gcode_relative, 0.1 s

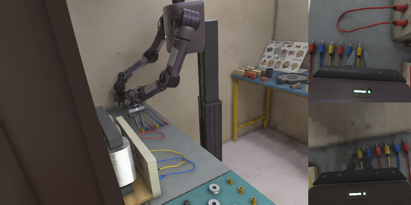R 507 -312 861, 11 -49 -86, -98 -21 0, 22. L 379 104 859, -15 48 -87, 96 29 0, 23. Base. Camera 377 1262 1485, -8 -92 -38, -98 14 -12

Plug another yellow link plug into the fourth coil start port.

T1 G91 G1 X0.1 Y-1.7 Z-5.2 A0.0 B0.0 C1.6 S22.4
T2 G91 G1 X-0.1 Y2.1 Z-5.1 A0.0 B-0.2 C0.3 S22.9
